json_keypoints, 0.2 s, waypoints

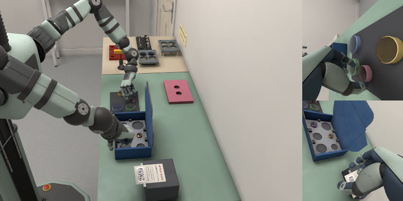R 487 -156 187, -20 5 -98, 67 73 -10, 22, tips 13 15 104, 13 63 105, 6 37 63, -9 34 55. L 432 304 33, 38 -20 -90, 37 93 -5, 25, tips 12 -14 105, 13 -65 105, 6 -37 62, -9 -34 55. Base. Camera 666 -789 878, -10 78 -61, 99 15 3
{"right": {"points": [510.8, -161.7, 304.5, 472.5, -171.8, 189.2, 501.0, -140.7, 184.8], "thumb": [12.9, 14.9, 104.1], "index": [13.1, 63.1, 104.9], "middle": [5.7, 36.6, 62.5], "ring": [-8.7, 33.6, 55.2]}, "left": {"points": [387.0, 328.2, 141.4, 440.5, 324.3, 31.7, 423.9, 283.0, 34.1], "thumb": [12.2, -13.8, 104.5], "index": [12.6, -65.4, 105.1], "middle": [5.7, -36.6, 61.9], "ring": [-8.7, -33.6, 55.0]}, "base": [0.0, 0.0, 0.000]}

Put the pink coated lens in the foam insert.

{"right": {"points": [511.0, -161.7, 304.4, 472.7, -171.6, 189.2, 501.0, -140.7, 184.8], "index": [13.1, 62.3, 105.2], "middle": [5.7, 36.6, 62.7], "ring": [-8.7, 33.6, 55.1]}, "left": {"points": [387.4, 328.6, 129.3, 441.1, 325.3, 19.7, 424.0, 282.8, 22.2], "thumb": [12.2, -12.9, 104.5], "index": [12.6, -66.3, 105.1], "middle": [5.7, -36.6, 62.0], "ring": [-8.7, -34.1, 54.6]}, "base": [0.1, 0.1, 0.000]}
